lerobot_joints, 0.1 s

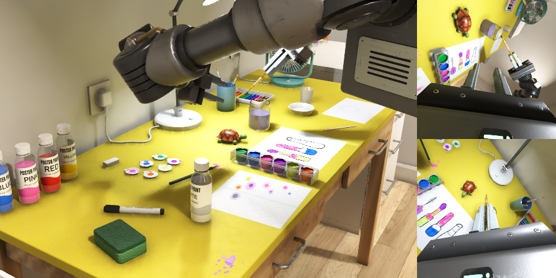R joints 77 36 -88 86 -43 -8 -137, 669 -153 196, 42 48 -77, 90 -11 42, 5. L joints 59 24 -61 62 -57 22 -45, 626 53 178, 5 -88 -47, 27 -44 86, 33. Torso joints 771. Camera -398 806 591, 75 -53 -40, -57 -82 1
{"right_j1.pos": 77.0, "right_j2.pos": 35.9, "right_j3.pos": -88.0, "right_j4.pos": 86.1, "right_j5.pos": -43.2, "right_j6.pos": -8.1, "right_j7.pos": -137.3, "right_grip.pos": 5, "left_j1.pos": 59.3, "left_j2.pos": 23.6, "left_j3.pos": -60.7, "left_j4.pos": 62.4, "left_j5.pos": -57.0, "left_j6.pos": 22.0, "left_j7.pos": -44.7, "left_grip.pos": 30, "t1.pos": 771.4}

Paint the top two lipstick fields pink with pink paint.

{"right_j1.pos": 82.1, "right_j2.pos": 31.9, "right_j3.pos": -91.6, "right_j4.pos": 81.1, "right_j5.pos": -50.0, "right_j6.pos": -6.1, "right_j7.pos": -142.3, "right_grip.pos": 0, "left_j1.pos": 59.3, "left_j2.pos": 23.6, "left_j3.pos": -60.7, "left_j4.pos": 62.3, "left_j5.pos": -57.0, "left_j6.pos": 22.0, "left_j7.pos": -44.7, "left_grip.pos": 30, "t1.pos": 771.4}
